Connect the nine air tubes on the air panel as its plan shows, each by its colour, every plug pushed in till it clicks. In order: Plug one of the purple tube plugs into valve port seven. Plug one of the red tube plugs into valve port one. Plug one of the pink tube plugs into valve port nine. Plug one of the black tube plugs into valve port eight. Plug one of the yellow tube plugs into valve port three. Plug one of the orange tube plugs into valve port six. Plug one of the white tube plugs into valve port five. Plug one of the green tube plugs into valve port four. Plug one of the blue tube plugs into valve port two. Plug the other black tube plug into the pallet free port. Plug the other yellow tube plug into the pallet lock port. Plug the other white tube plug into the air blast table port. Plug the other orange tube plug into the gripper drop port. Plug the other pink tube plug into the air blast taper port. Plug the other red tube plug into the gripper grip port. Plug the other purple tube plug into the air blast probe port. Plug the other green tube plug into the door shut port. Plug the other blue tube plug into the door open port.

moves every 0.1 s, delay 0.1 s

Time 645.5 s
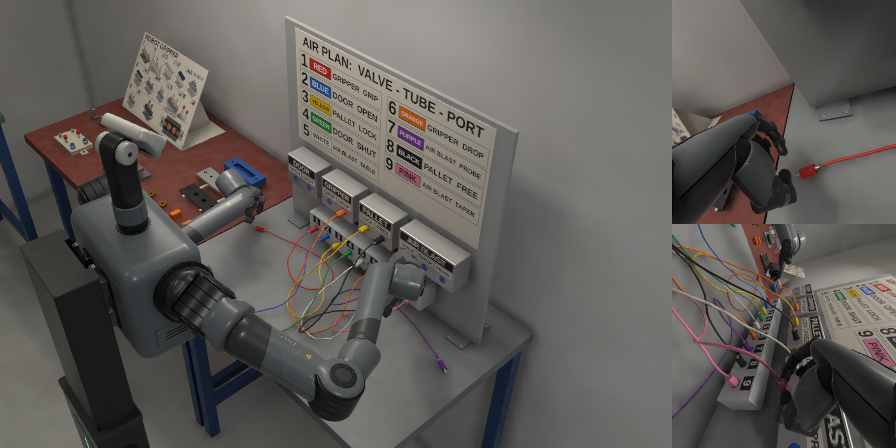C540 R547823585550576541451485586001t516533607i525557609m506545563r486543556e499780466 L435861696500600500476499403009t517471608i526436609m506456575r487460567e368829608

hold
hold
R500499498
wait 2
Rt506514493i499487491
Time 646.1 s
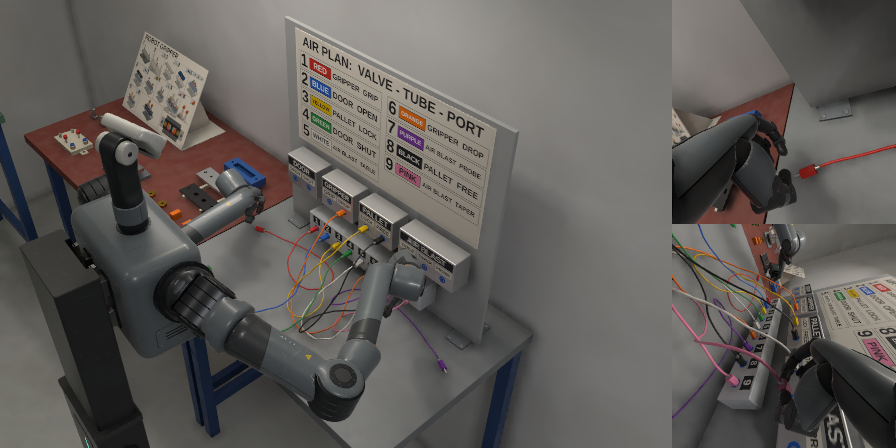C540 R547822585550576541451485586001t516533607i525557609m506545563r486543556e499780466 L435861696500600500476499403009t517471608i526436609m506456575r487460567e368829608

hold
R500500501
R503500503501500498500
R506500506502501496500
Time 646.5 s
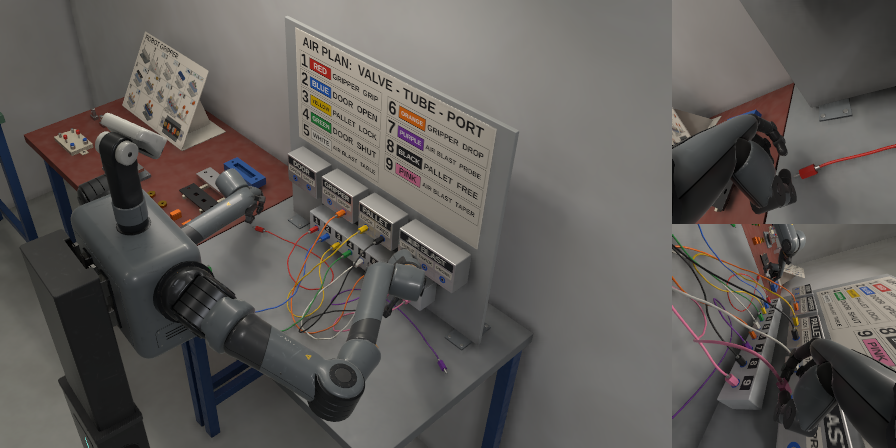C540 R548822585551575542451485586002t517533608i525557609m506545563r486543556e499780466 L435861696500600500476499403009t517471608i526436609m506456575r487460567e368829608

R507499508503501496500
R507499508503501496500
R506500506
R504500504501500498500
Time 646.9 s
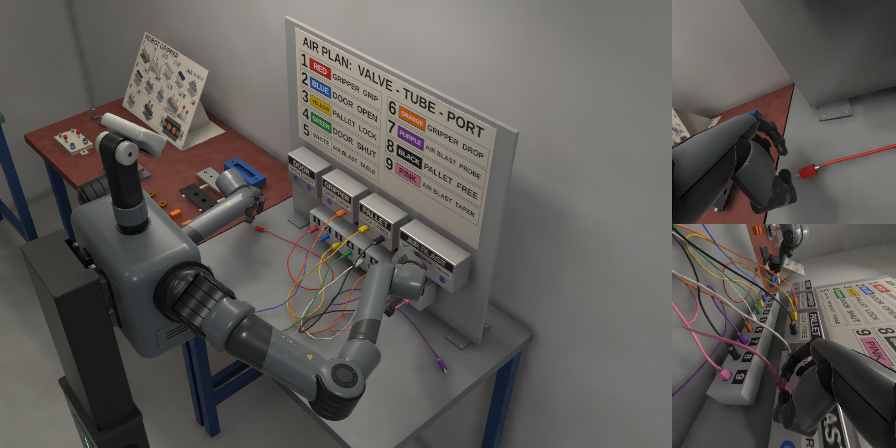C540 R551822588555571544451485586002t517533608i525557609m506545563r486543556e499782468 L435861696500600500476499403009t517471608i526436609m506456575r487460567e368829608

R503498502502499497500
R504497502503499496500
R503498502505498494500
R503498500507498491500
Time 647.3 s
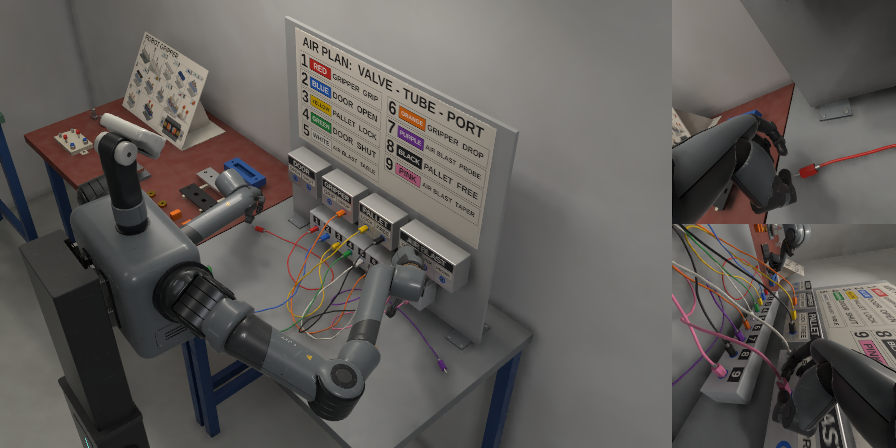C540 R552821590559565548449484584002t519533608i525557609m506545563r486543556e498783468 L435861696500600499476499403009t517471608i526436609m506456575r487460567e368829608

R503497500506498493500
R503498501504499496500
hold
R503499501501500499500t502514493i499487492
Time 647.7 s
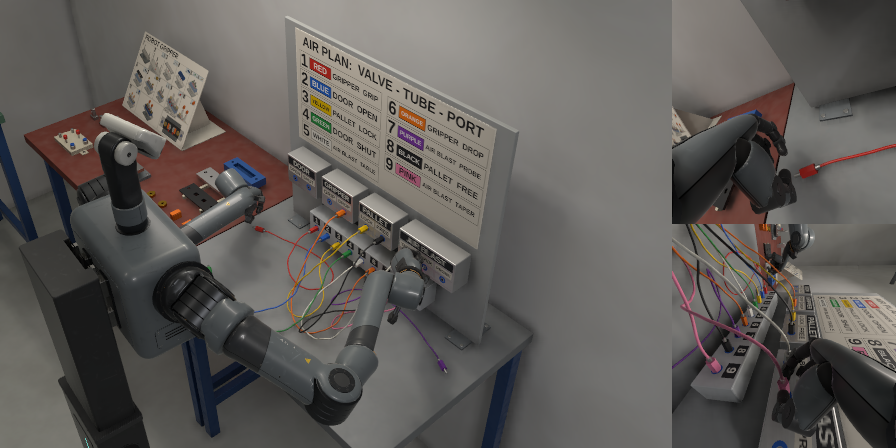C540 R552821590562558553446483582002t519533608i525557609m506545563r486543556e498784467 L435861696500600500476500403009t517471608i526436609m506456575r487460567e368829608

hold
hold
R504498501502500497500t502516492i499485490
R505497501504499496500t503519490i499483488
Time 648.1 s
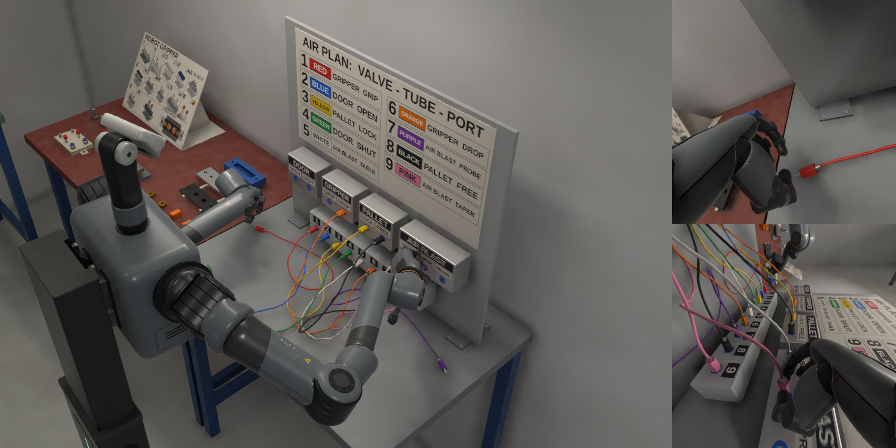C540 R552821590562557553446482582002t519533608i525557609m506545563r486543556e497784467 L435861696500600500476500403009t517471608i526436609m506456575r487460567e368829608

R507498503503499497500i499482488
R507499505t503519490
R507499505
hold
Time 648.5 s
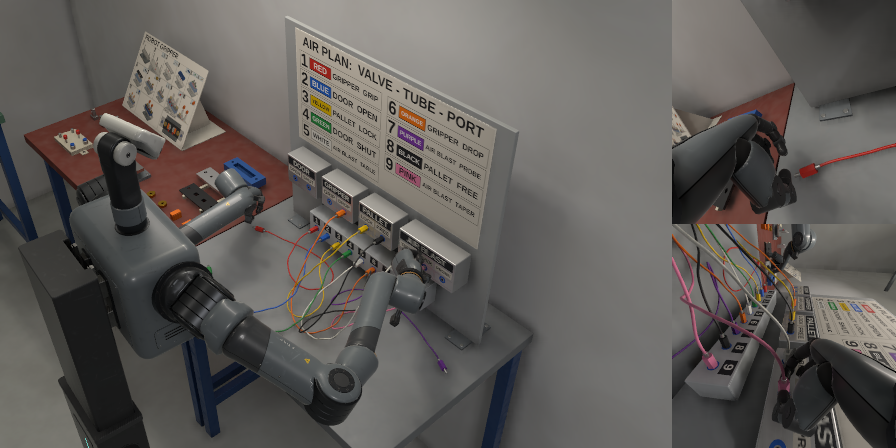C540 R553821590563554556444482581002t519533607i525557609m506545563r486543556e498784467 L435860695500600500476500403009t517471608i526436609m506456575r487460567e368829608

L502502501500500500500
hold
Rt502515493i499486491
R505499503t501505498i500495498 L501501502
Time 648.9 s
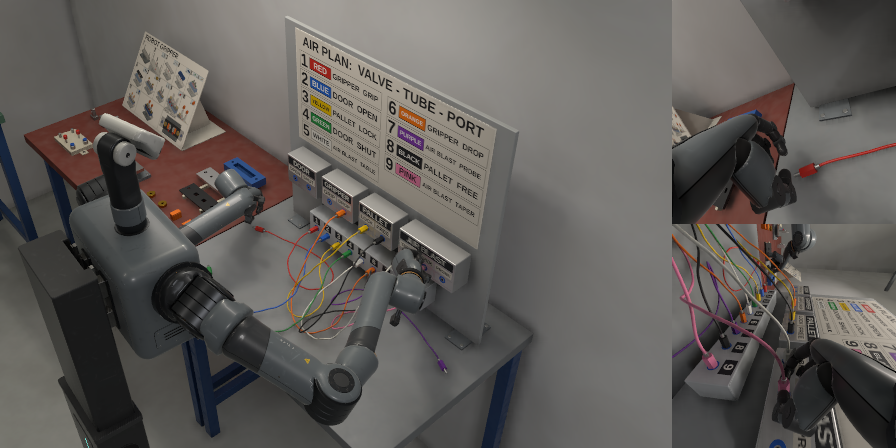C540 R553821591563554556444482581002t519533607i525557609m506545563r486543556e498784468 L435861695500600500476500403009t517471608i526436609m506456575r487460567e368829608

R504499502t500499500i500501500
R503500501t500499500 L502501501
R501500500t500498500i500502500
R497500498t500498500i500502500
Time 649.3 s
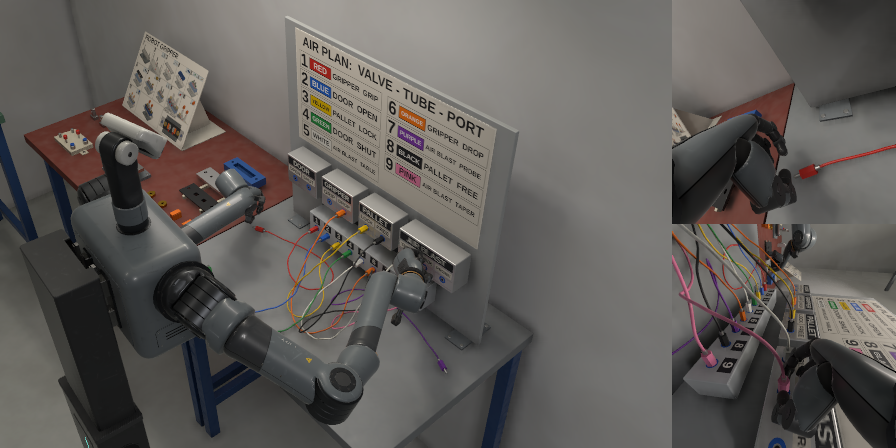C540 R554820591563553556444482581004t519531607i525559609m506545563r486543556e498784468 L436861696500600500476500403009t517471608i526436609m506456575r487460567e368829608

R494500495t500496501i500504500
R492500492t500496501
R491499490t500498500i501503500m500499502r500499502
R492499491t499501499m500500506r500498506
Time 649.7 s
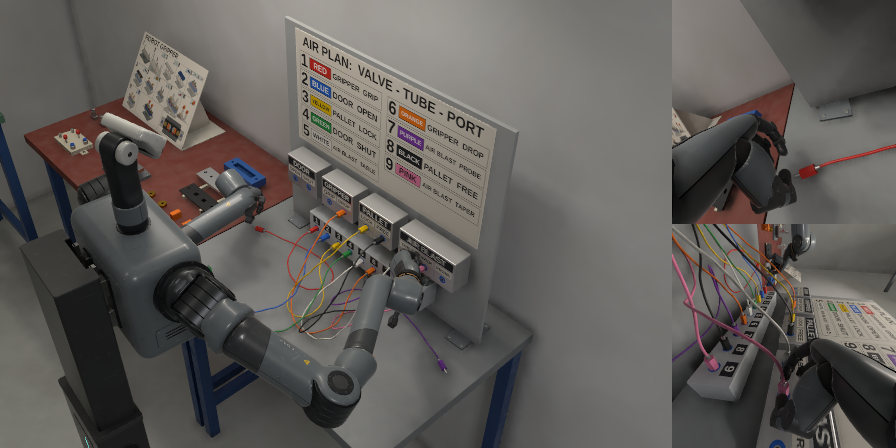C540 R551820589563553556444482581010t519527608i525562609m506545563r486543556e497784465 L435861696500600500476500403009t517471608i526436609m506456575r487460567e368829608

R492499492m500500506r500497507
R495500495t499501500i500501500m500500506r500499506
Rm500500505r500500504
Rm500499505r500500503
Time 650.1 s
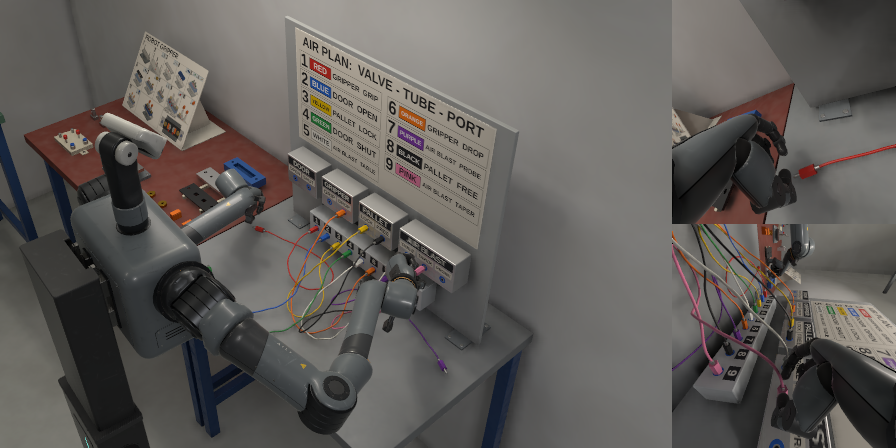C540 R548820586563553556444482581009t518528607i526564609m506544571r487540564e495783461 L435861696500600500476500403009t517471608i526436609m506456575r487460567e368829608

hold
hold
hold
Rt500505500i500495500 L501504499500499500500t500503500i500497500
L503509498
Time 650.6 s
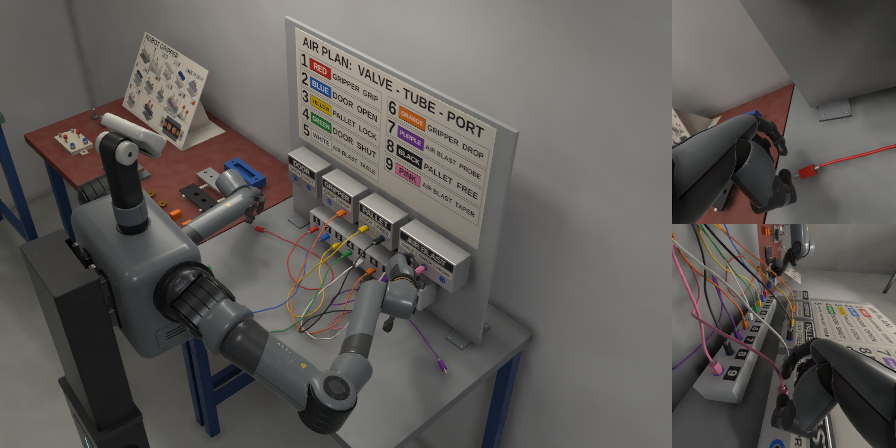C540 R548820586563553556444482581009t518528608i526564609m506543575r487540566e495783461 L436861696500600500476500403009t517471608i526436609m506456575r487460567e368829608

Ri500495500 L505515496500498500500
Ri500496500 L506519495501497500500
R499500501t500501500 L505519495
Rt500502500 L502516497e496500502
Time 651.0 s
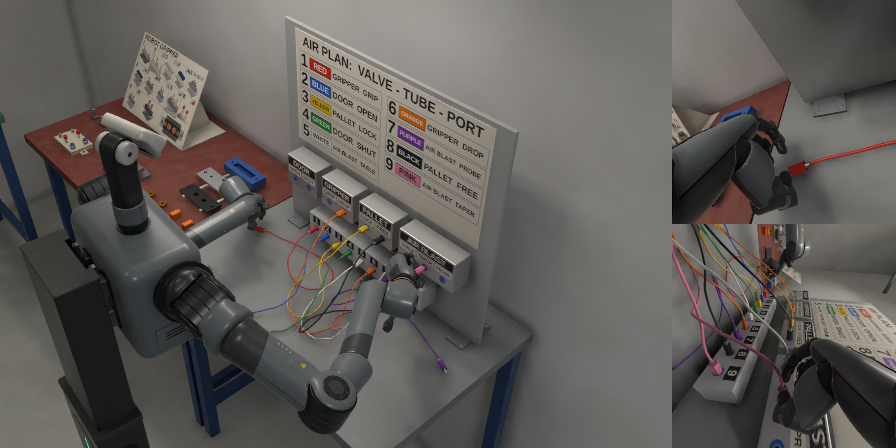C540 R548820586563553556444482581001t518533608i525558609m506543575r487540566e495783462 L437867694500600500479500402013t517474608i526433609m506456575r487460567e370830606

R501500502t500500499i500499499 L500513499e494500504
R504500504t500505497i499494497m500500498r500500498 L499512500
R506501506t499500500i500499500m500501500r500500501 L500508500
R508501507t500503499i500498499m500500499r500500499 L501505500
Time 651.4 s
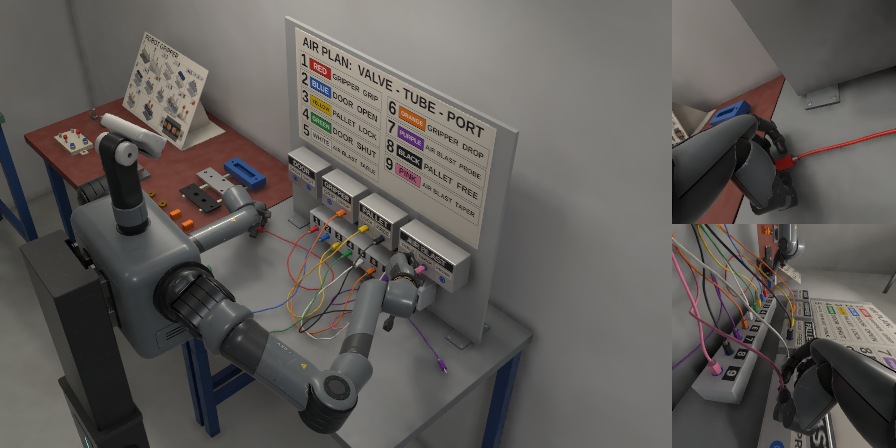C540 R549820587563553556444482581000t518535606i525555608m506543574r487540566e495784463 L438873694500600501479500402013t517474608i526433609m506456575r487460567e368830606

R510502508i500498499m500500497r500500498
R511502509t500503501i500497499r500500497 L501504501499500500500t500501500
R510502509t500503501m500500497r500500497
R508503508t500504500i500496499m500500497r500500497 L501503503
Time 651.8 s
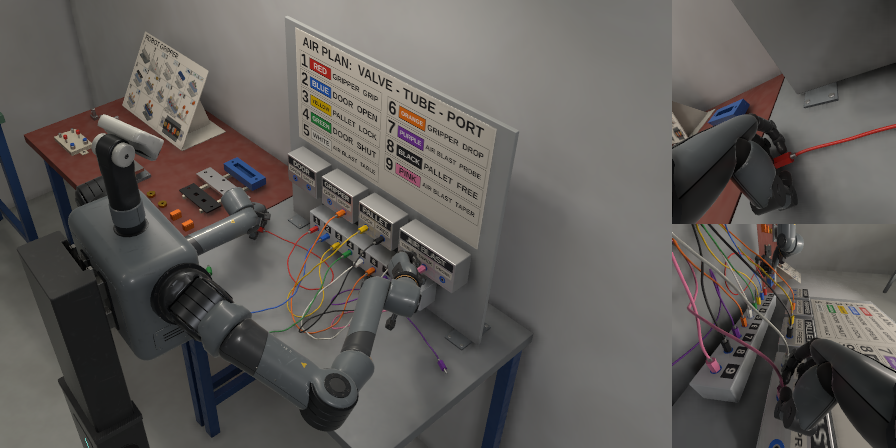C540 R550820588563553556444482581000t518536605i525555607m506544571r487540564e497784465 L438874693500600500479501402013t517474607i526433609m506456575r487460567e368830606

Rt500505500 L501503502t500501501
R507503507i499495498m500500498r500501498
Rt501506500i500494498m500500498 Li500499501
Li500499500
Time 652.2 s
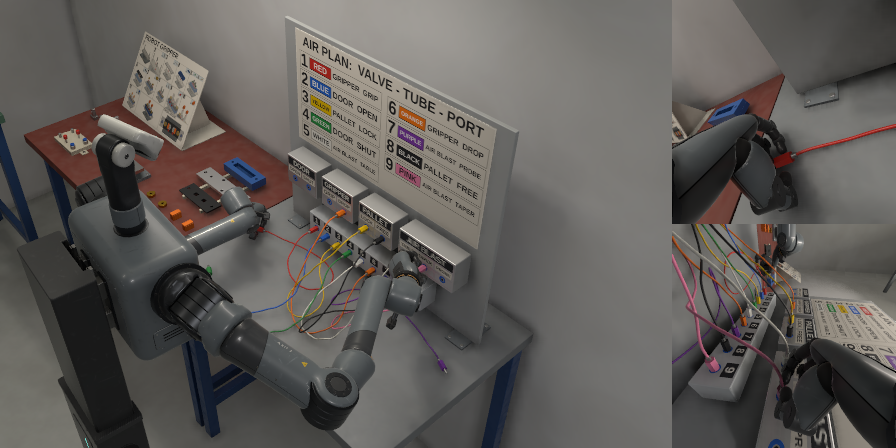C540 R550820588563553556444482581000t518536605i525555607m506544568r487541561e497784465 L437874693500600500479500402013t517475607i526433609m506456575r487460567e368830606

Rt501505499i500495498r500500499 Lt500498500i500502500
R507503506t500502500i500498499m500500501r500500499 Lt500495500i500505500
R506502505t500499500i500501500r500500501
R503501503t500499500i500502500r500500501 Li500505500
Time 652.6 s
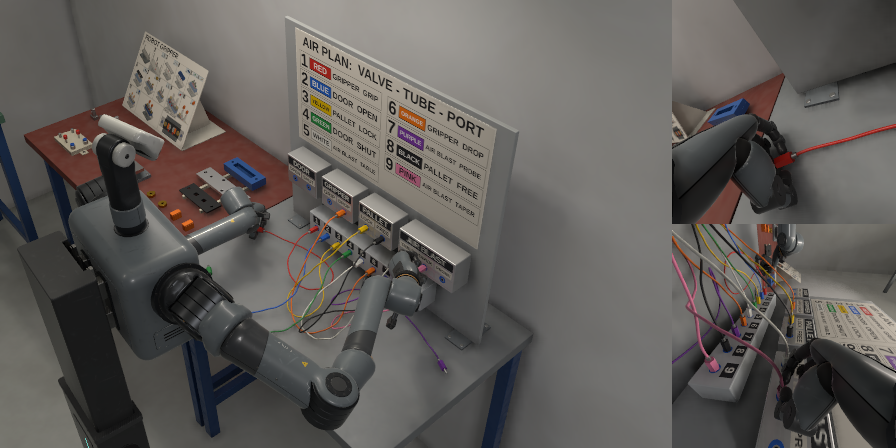C540 R550820588563553556444482581000t518536604i525555606m506544568r487541560e497784465 L437874693500600500479500402009t517472607i525436609m506456575r487460567e368830606

R500498500t500498501i500503501 L502503502i500505500
R496493496498501503500t500497501i500504501 Lt500499500i500505500
R490487492496502505500t500496501i501504501 Lt500498500i500504500
R483480483494505509500t500497501i501505501m500500503r500499503 L500503499t501500500i500500499
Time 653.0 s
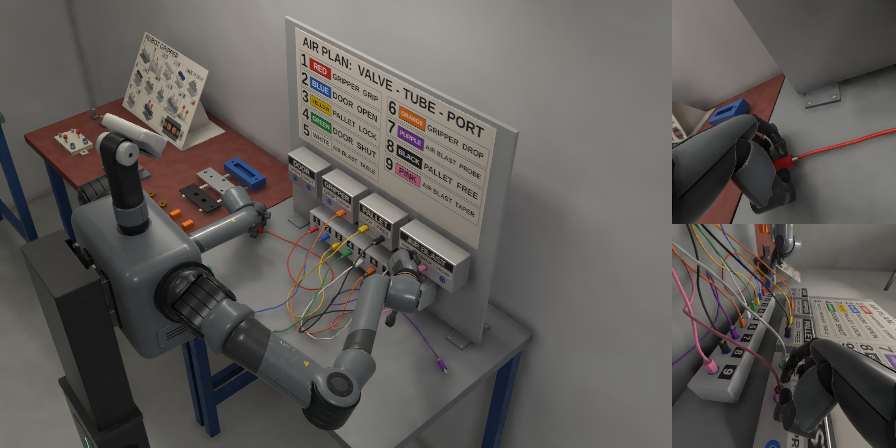C540 R548817587562557554446482582002t518533605i525559607m506544568r487541561e496782463 L438874694500600500480500402004t517470607i525442609m506456575r487460567e368830606

R479477477492509513500t499497502m500500505r500499504 L501503499t501498499i500502499m500500497r500500497
R481482474491515515500i500503501m500500505r500499504
R488491473492521515500t499498502r500500503 Lt500497499i499504499m500500497r500500497
R498501473495527515500i500501501m500500502 Lt500496500m500500497r500500497
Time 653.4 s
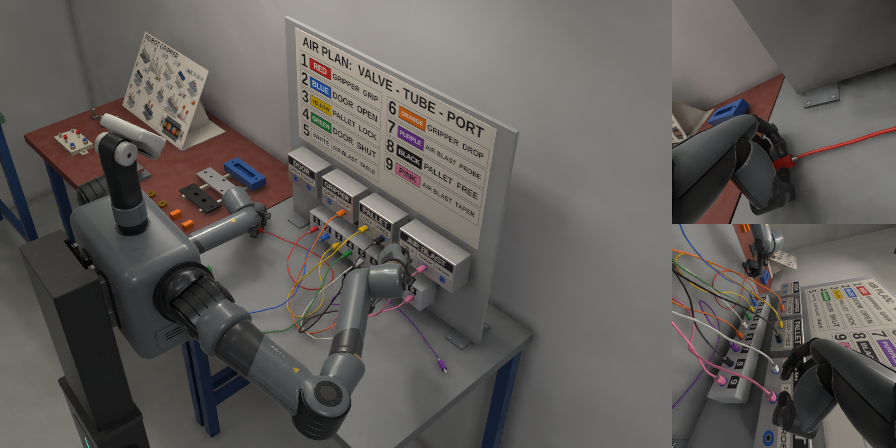C540 R541811577558573536464483592006t517530606i525563608m506544573r487540565e492779456 L438874694500600500479500402004t517469606i525442608m506456572r487460564e369830606

R506508473498530514500t500499501 L500502500501500501500m500500497r500500497
R511512474499532512500r500500501 L500502500504503504500
R512514474499533512500 L500502500507506508500i500504499m500500497r500500497
R512515475498533512500 L501502500511509512500
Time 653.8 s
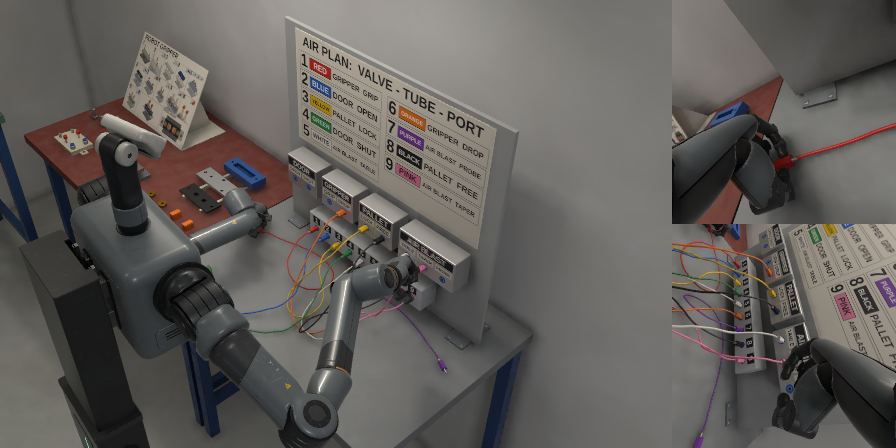C540 R543814564552585509511483598008t517529608i525563609m506544575r487540566e486788453 L438874694496600504476503403003t517469607i525442608m506456569r487460561e368830606

R513516476498532512500 L501502500514511516500m500500497r500499497
R515521479500532512500 L500503499516513517500
R518529484503532512500 L500504499516513517500m500500497
R523540492506531512500 L500504500516513518500t501496499i500504498m500499498r500499499
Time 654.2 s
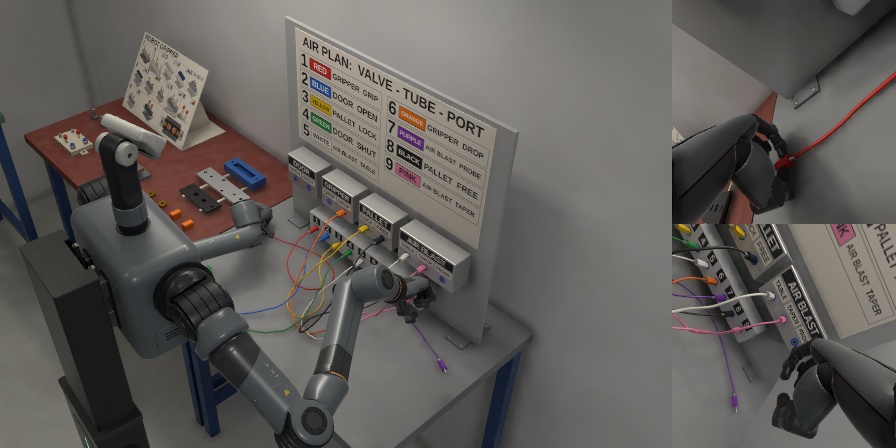C540 R549822552535593488558489581008t517529608i525563609m506544575r487540567e484797457 L438873694477593527458516410001t517468606i525443608m506456566r487459558e366829608

R526549499508530511500 L500505500516513518500
R527554502509530511500 L499505501516513517500
R526554503510529510500 L498506501515512515500
R524551503510527509500 L498506501512509513500e492496509
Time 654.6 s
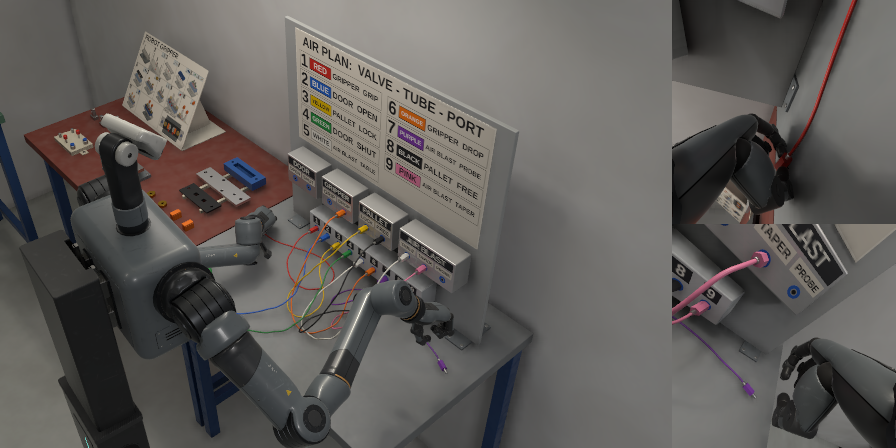C540 R560843551513599490589493545008t517529608i525563609m506544575r487540567e482808469 L438872695463576553438522425002t517468606i525443608m506455564r487458557e363828610

R521546503509523508500 L497506501508507510500
R516534503506517506500 L497506501
R510521503504511503500 L497506501501501502500
R504509502
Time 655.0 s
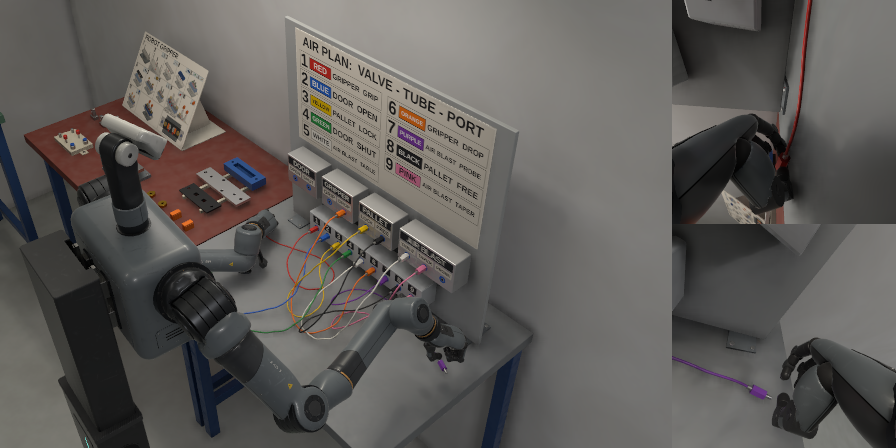C540 R568859551500600499599500515008t517529608i525563609m506544575r487540567e481815482 L438871695460566564430523432002t517468606i525443607m506455564r487458557e360827613

R500503501500501500500
hold
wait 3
R500500502
R500501503
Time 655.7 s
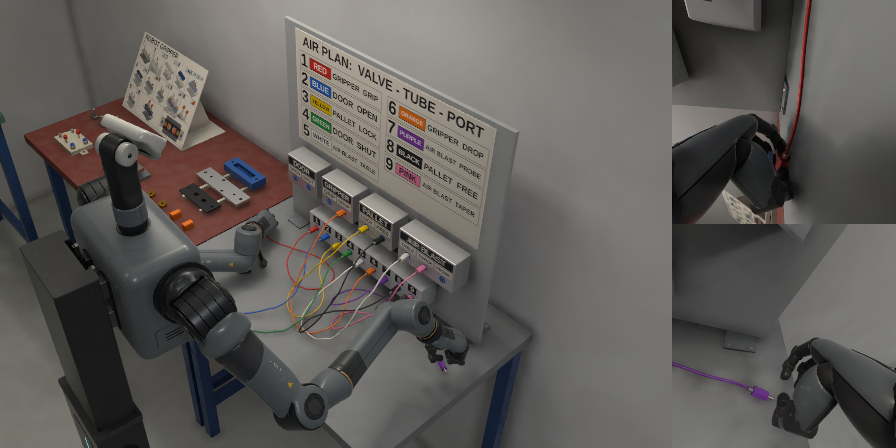C540 R568861552500600500599500513008t517529608i525563609m506544575r487540567e481816484 L438871695460566564430523432002t517468606i525443607m506455564r487458557e360827613

hold
hold
hold
L497503501499500501500t502493498i499507498r500500501
L497498501498500502500t503488496i499511496m500500501
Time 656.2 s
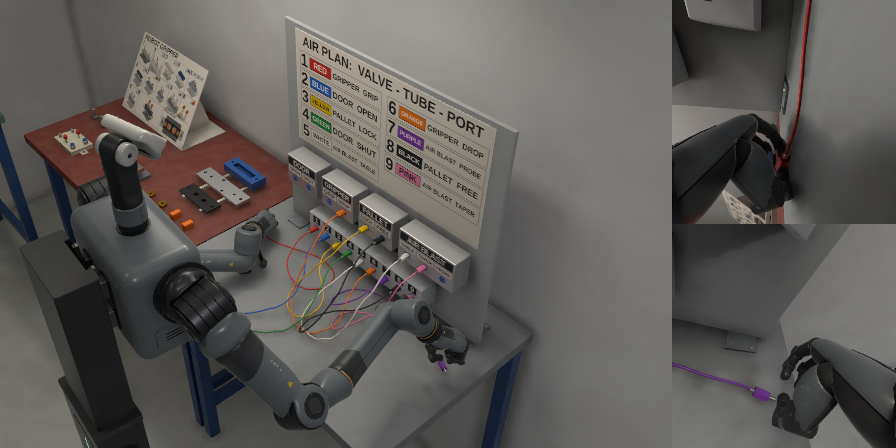C540 R568861552500600500599500513008t517529608i525563609m506544575r487540567e481816484 L438871695460566564430523432002t517468606i525443607m506455564r487458557e360827613

L499489500497502502500t503487495i499513494r500499500
L502478497497504502500t502489495i499512494m500500499
L505465491497507501500
L508457485498511501500t503488495
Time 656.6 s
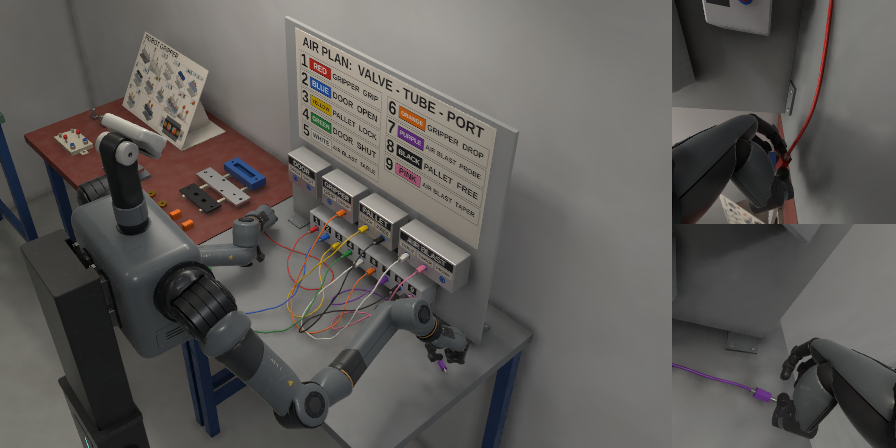C540 R568861553500600500599500513008t517529608i525563609m506544575r487540567e481816484 L438865694461568562427518434001t516467607i525444609m506455564r486457557e358827613

L512452479499516501500i499512493
L514450475499519500500t504487494i499513492r500500499
L515448474499520500500e482490511
L515449474499520500500e484487516
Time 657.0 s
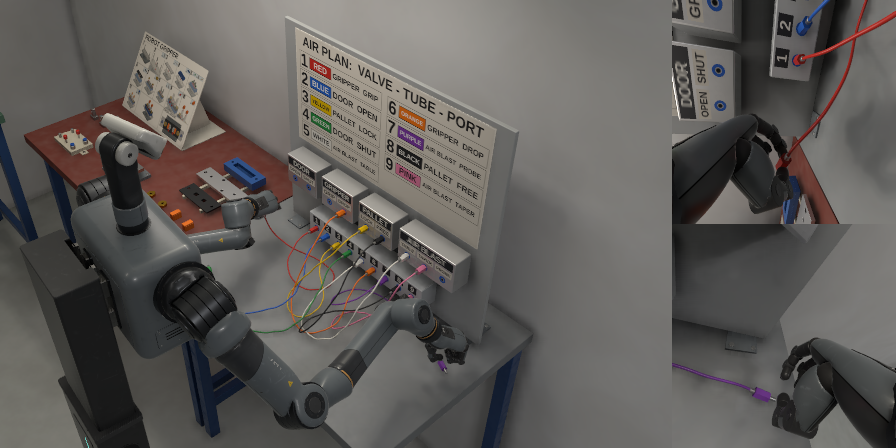C540 R568861552500600500599500513008t517529608i525563609m506544575r487540567e481816484 L444844685477569569412516455001t516467607i525444609m506455563r486457557e351825613

L517452473499522500500
L519457473499523500500
L523464472498525500500
L527471470497527500500
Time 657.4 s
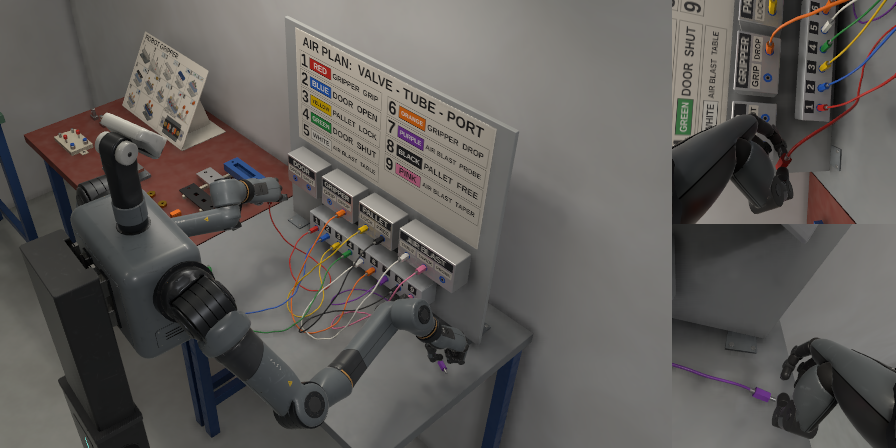C540 R568861552500600500599500513008t517529608i525563609m506544575r487540567e481815484 L455823671504570572402515491001t516467607i525444609m506455563r486457556e345818623

L530478469496529501500
L532481470496530501500
L532482471496529500500
L532484473496528500500
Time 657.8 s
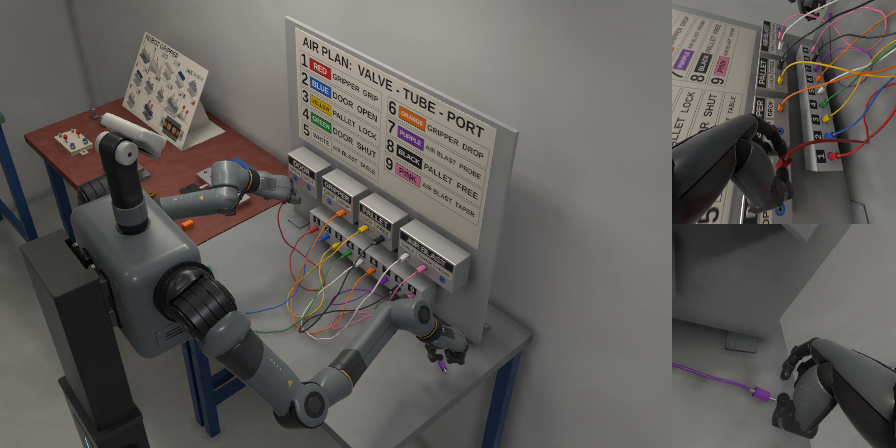C540 R568861552500600500599500513008t517529608i525563609m506544575r487540567e481815484 L467815659529573562405514528001t515467607i525444609m506455563r486457556e346811633

L529491480497524500500
L526499488497518500500
L522510498498511500500
L518517506499506500500
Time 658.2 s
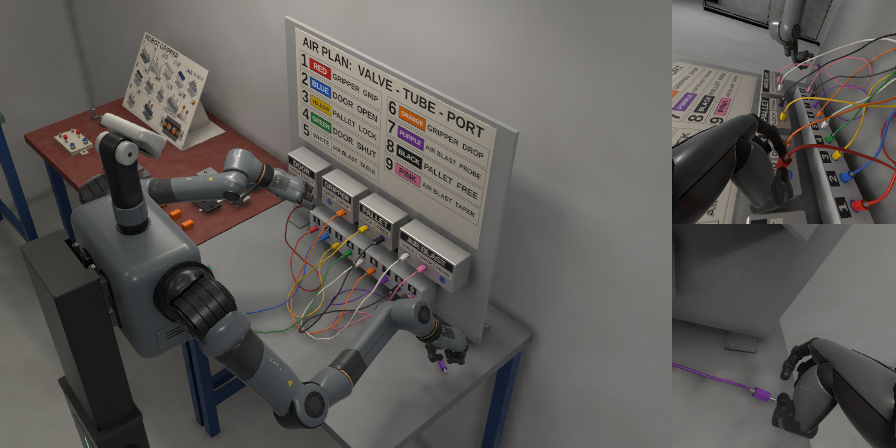C540 R568861552500600500599500513008t517529608i525563609m506544575r487540567e481815484 L481813650546575547419514557001t515467607i525444609m506455563r486457556e354802644

L514520510
L511518510
L507513507
L504507504
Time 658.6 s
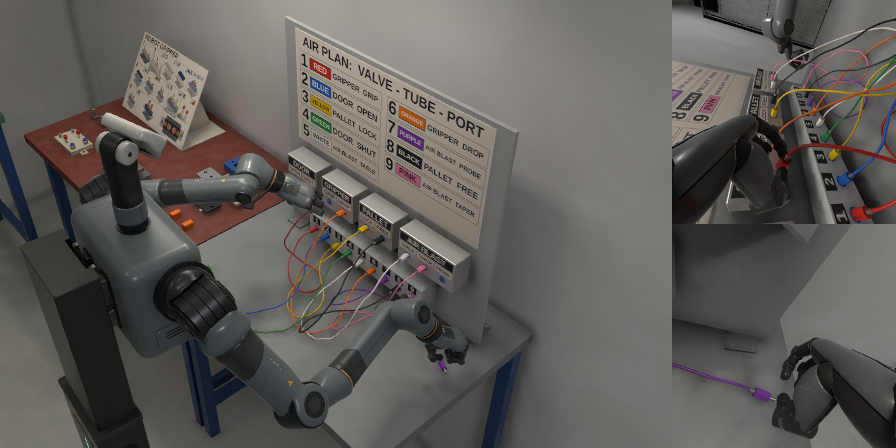C540 R568861552500600500599500513008t517529608i525563609m506544575r487540567e481815484 L486821654547575546420515559001t515467607i525444609m506455563r486457556e358803644

L502503501
Lt505487494i499513491
hold
hold
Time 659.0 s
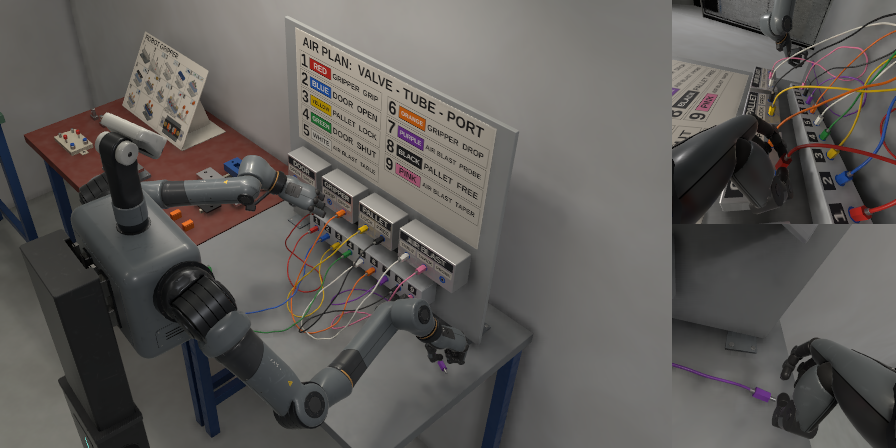C540 R568861552500600500599500513008t517529608i525563609m506544575r487540567e481815484 L487822655548575546420515559001t516467607i525444609m506455563r486457556e358803644

L504499503501499500500
L509499506502499499500
L511499507503499499500
R500500500 L509499506503499499500
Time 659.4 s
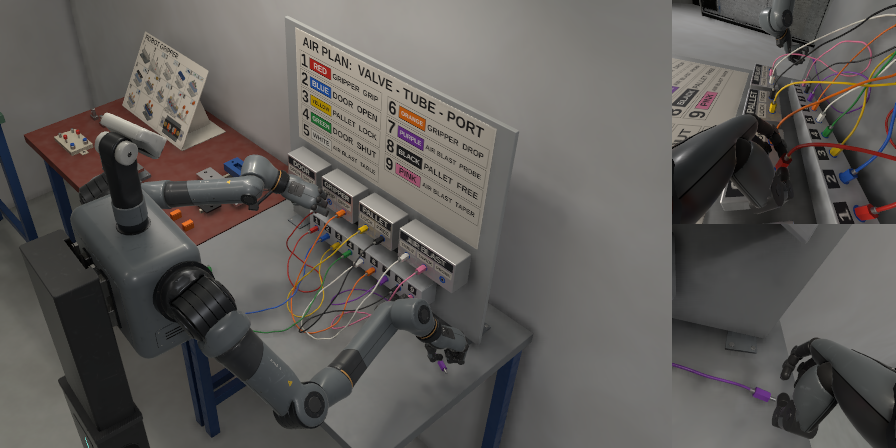C540 R568861552500600500599500513008t517529608i525563609m506544575r487540567e481815484 L489821656548574548420514558001t516467607i525444609m506455563r486457556e360803644

L507499505502499498500
L504499504502500498500
L502498503503501497500
L501496501504502496500
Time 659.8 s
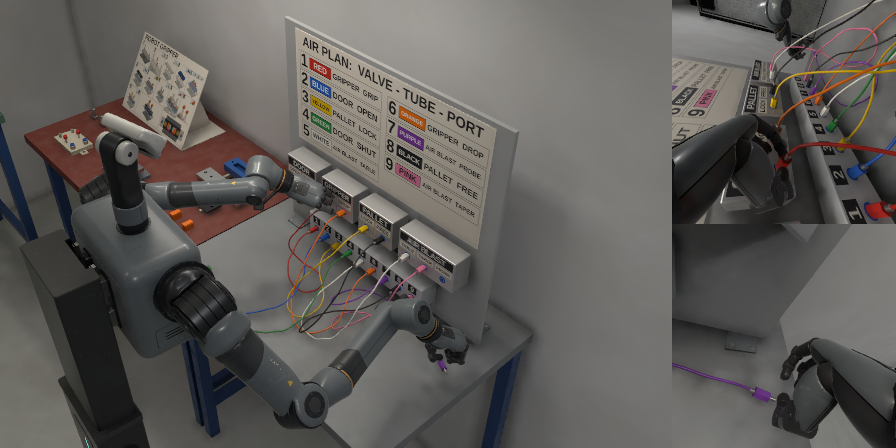C540 R568861552500600500599500513008t517529608i525563609m506544575r487540567e481815484 L492821658549571550420514558001t516467607i525444609m506455563r486457556e363804644

L500496501507502493500
L500496501509503490500
L501497502507503491500
L501497503504501495500
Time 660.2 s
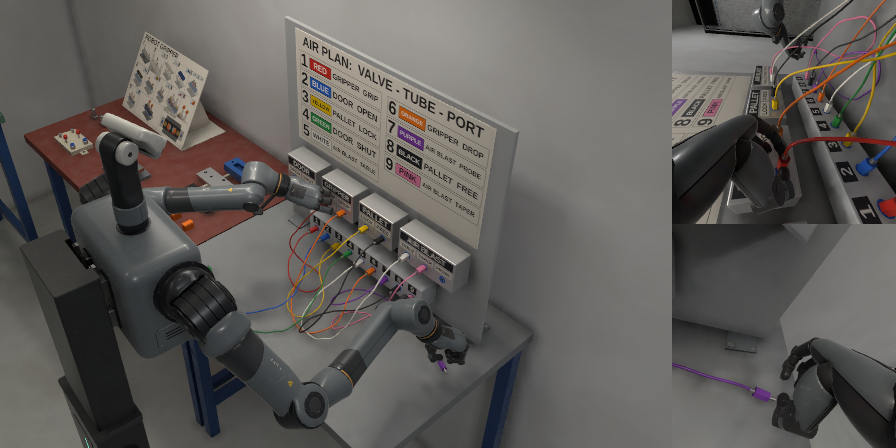C540 R568861552500600500599500513008t517529608i525563609m506544575r487540567e481815484 L492820658558560555424516563002t517468607i525444609m506455563r486457556e360806642

L501498503502500498500
hold
hold
hold
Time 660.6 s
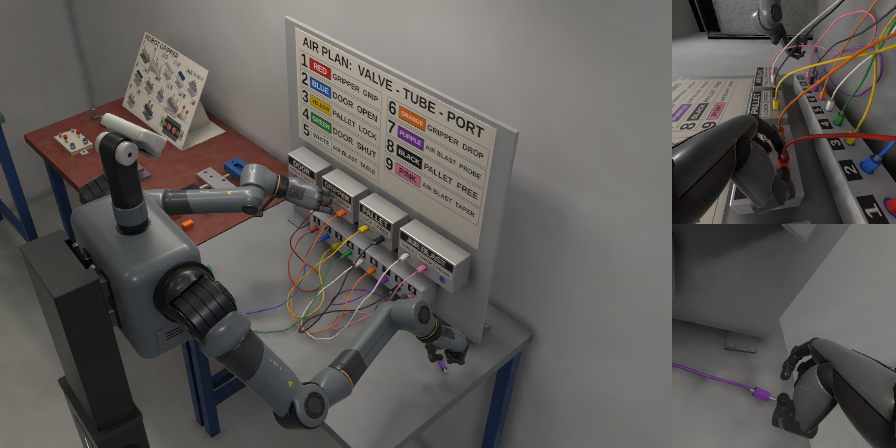C540 R568861552500600500599500513008t517529608i525563609m506544575r487540567e481815484 L493820659560557556425517564002t518468607i525443609m506455563r486457556e359807641

L500498502502500498500t504484492i499516489
L501498503503500497500t504481490i498518487
L501499504502500497500
L502499505502500498500
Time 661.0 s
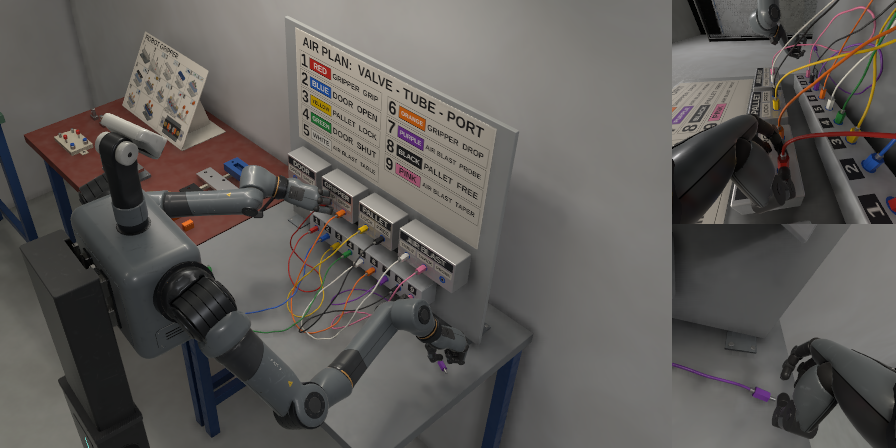C540 R568861552500600500599500513008t517529608i525563609m506544575r487540567e481815484 L493820659562554557426517564002t518468607i525443609m506455563r486457556e359808640

L504498507
L505498508
L503499507
hold
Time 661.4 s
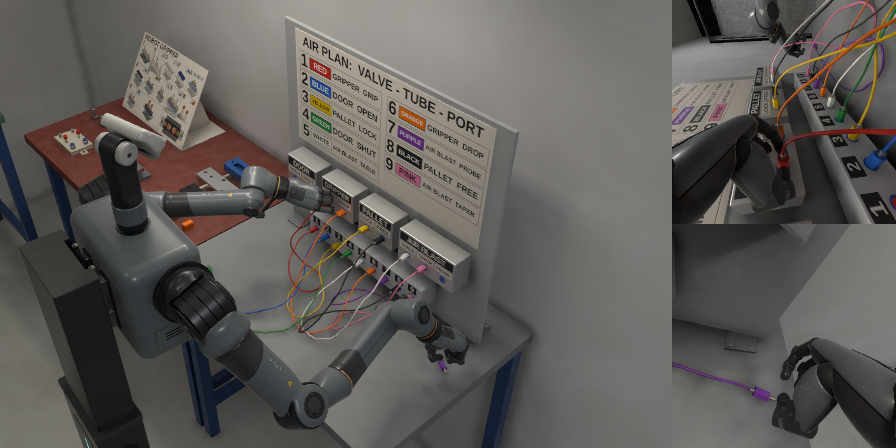C540 R568861552500600500599500513008t517529608i525563609m506544575r487540567e481815484 L494820660563553557426517565002t518468607i525443609m506455563r486457556e359808640

hold
hold
L501499505t502490496i499510494
L501499504t500501500i500501500
Li500499500
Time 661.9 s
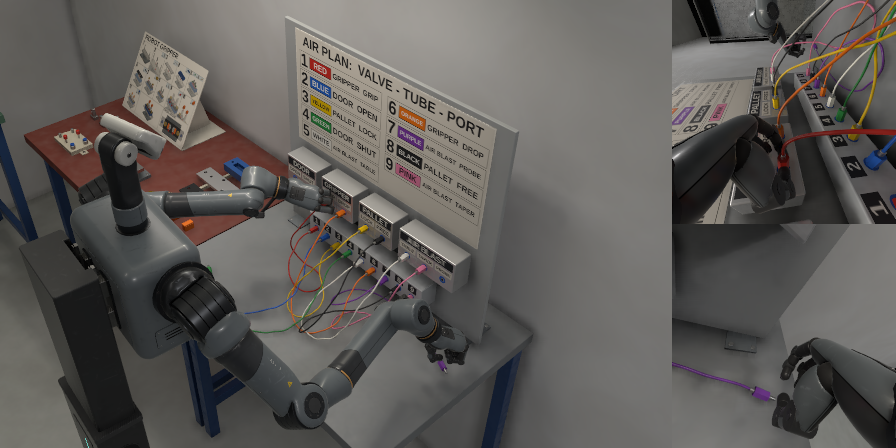C540 R568861552500600500599500513008t517529608i525563609m506544575r487540567e481815484 L494820660563553557426517565002t518468607i525443609m506455563r486457556e359808640

L500500502500500500500t500502500i500498500
L496501498t500502500i500498500
L493500495t500503500i500498500
L490499493t500504500i501494499m500501504r500502504
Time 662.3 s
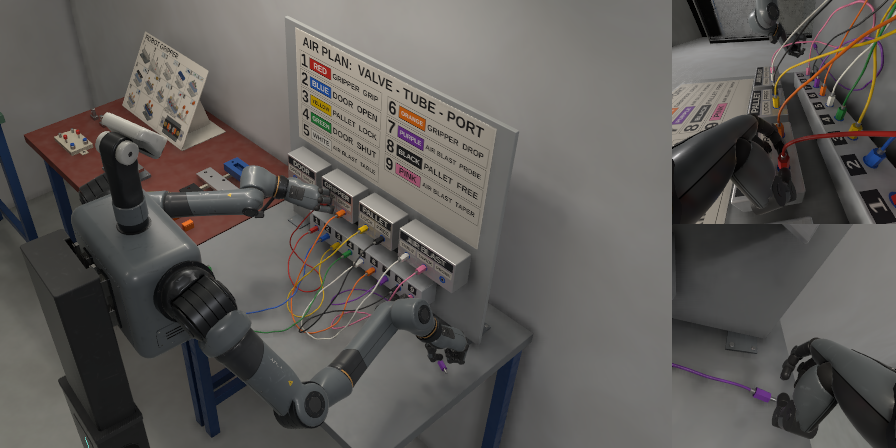C540 R568861553500600500599500513008t517529608i525563609m506544575r487540567e481815484 L493820660563553558426517565006t518470607i525441609m506455563r486457556e359808640

L489499492t500501500m500500506r500503506
L489499492m500500506r500502508
L491499492t499499500i500499500m500500506
L495500495m500500505r500500504
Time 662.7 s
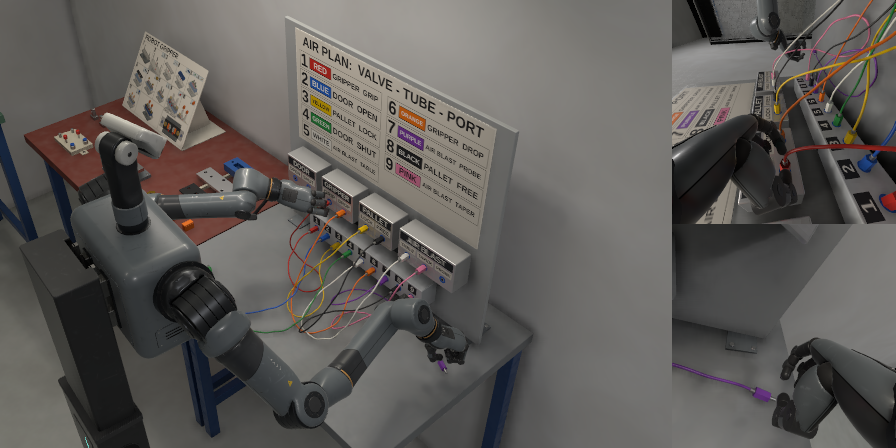C540 R568861552500600500599500513008t517529608i525563609m506544575r487540567e481815484 L488819657563553558426517565010t518472607i526435608m506456569r487460563e354809638

L498500498m500500504
hold
Lr500500501
Rt500497500i500503500 Lt500498500i500502500m500500501
R499504502500501500500t500496500i500504500 Lt500496500i499504500
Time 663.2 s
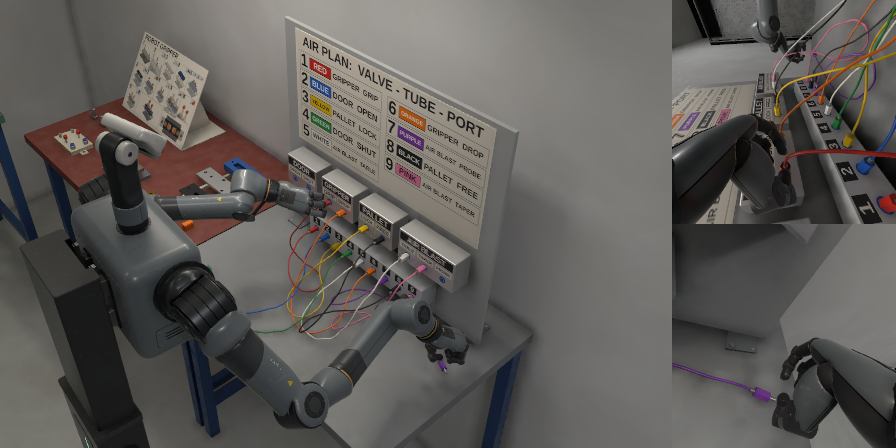C540 R568861552500600500599500513008t517529608i525564609m506544575r487540567e481815484 L487819656563553558426517565010t517472607i526435608m506456574r487460566e353809637

R499508504500502500500 Li499504500
R498515506500502500500 Lt500497500i499504500
R498519507500503500500 L501501500i499504500
R498518505 Lt500498500i499504500
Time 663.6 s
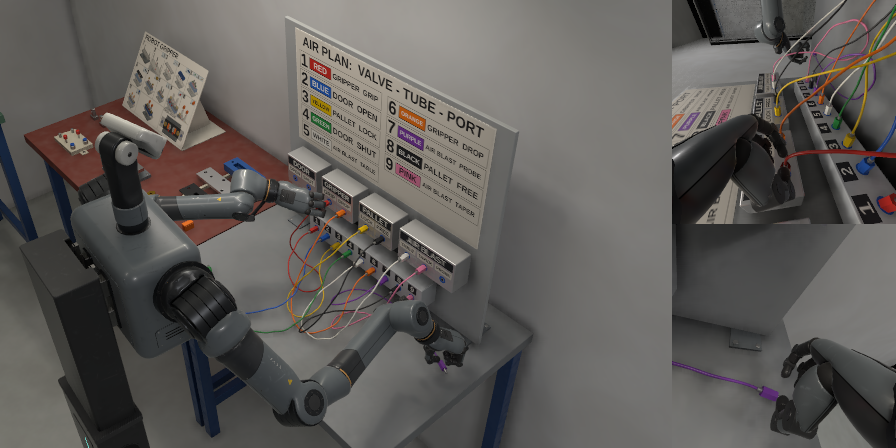C540 R568866554500600500600500510014t517525608i526567609m506544575r487540567e480816486 L487819656563553558426517565003t517468607i525440609m506456575r487460567e353809637

R499515503500501500500 Lt500498500
R499513501 L502499501t500499500i500500501
R499511500 L504499503t501497498i500504498m500500499r500500499e505502500
R500508500 L506500506t500499500i500501500m500501500r500500501
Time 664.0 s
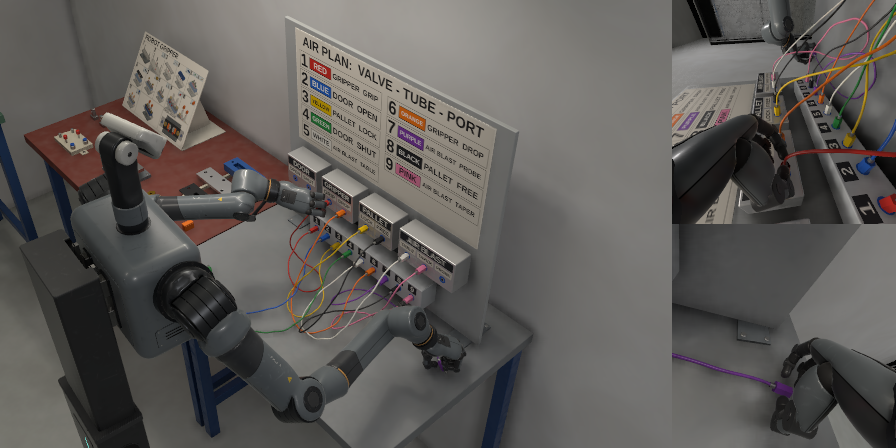C540 R567873555500600500600500508014t517525608i526567609m506544575r487540567e479818489 L488819656563553557426517565000t517465607i525444609m506456575r487460566e354809637

R500506500 L507501508t500498499i500503499r500500499
L508502510t500495499i499505497m500500497r500500497
L509503511t500492498i499507496m500500497
L509503511t501492498m500500497r500500497
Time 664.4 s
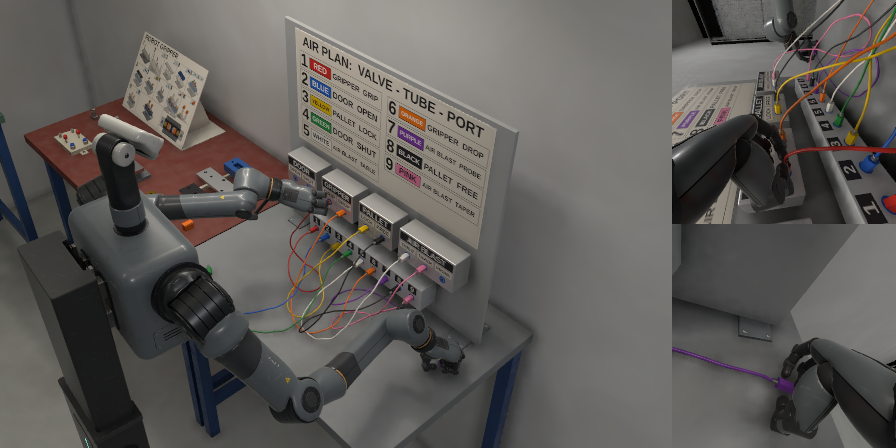C540 R567874555500600500600500508014t517525608i526567609m506544575r487540567e479818490 L489819657563553557426518565000t518464605i525445607m506456573r487460565e356809638

Li499508496m500500497r500500497
Lt501492498m500500497r500500497
Li499509496m500500497r500500497
Rt500503500i500498500 Lt501494498i500507497
